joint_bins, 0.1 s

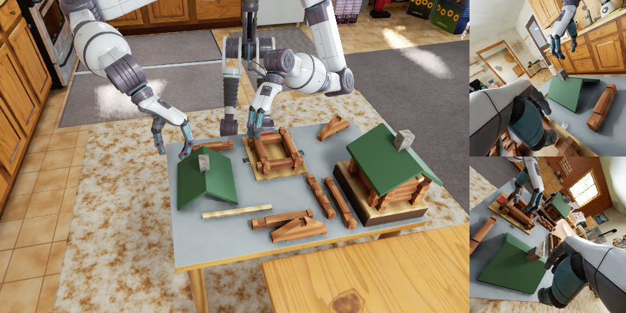R joints 96 57 -77 96 97 -49 -57, 779 -240 176, 34 -3 -94, 15 99 2, 45, tips 22 25 153, 30 90 155, 6 91 155. L joints 41 25 -36 130 10 -81 33, 603 15 113, 21 -11 -97, -93 28 -23, 36, tips 21 -30 153, 29 -86 154, 5 -86 154. Torso joints 471. Base. Camera 1473 -38 823, -72 -2 -69, -2 100 0

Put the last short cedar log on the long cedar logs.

127 130 129 127 129 131 129 97 128 128 128 128 128 128 128 128 128 126 117 123 124 112 123 140 78 128 128 128 128 128 128 128 128 128 128 128 128 128
